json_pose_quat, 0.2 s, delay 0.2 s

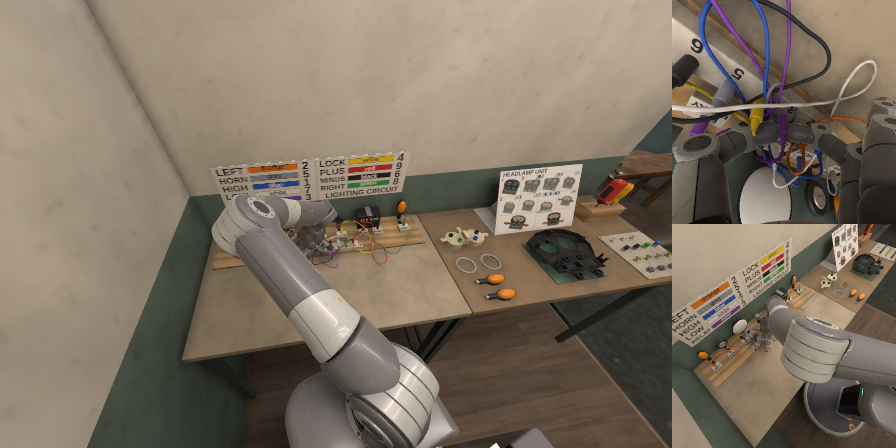R 703 -49 50, 34 16 -93, -42 91 0, 6, tips 0 -16 157, 30 106 172, 0 13 159, -30 106 172. Base. Camera 14 123 889, 64 -29 -71, -41 -91 0
{"arm": {"position": [0.703, -0.049, 0.050], "rotation": [0.187, -0.209, 0.959, 0.042], "gripper": 0.006, "thumb": [0.000, -0.016, 0.157], "index": [0.030, 0.106, 0.172], "middle": [0.000, 0.013, 0.159], "ring": [-0.030, 0.106, 0.172]}, "base": [0.000, 0.000, 0.000]}

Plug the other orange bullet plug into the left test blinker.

{"arm": {"rotation": [0.187, -0.211, 0.959, 0.041], "gripper": 0.000, "thumb": [0.000, -0.004, 0.150], "index": [0.030, 0.110, 0.169], "middle": [0.000, -0.007, 0.147], "ring": [-0.030, 0.110, 0.169]}}
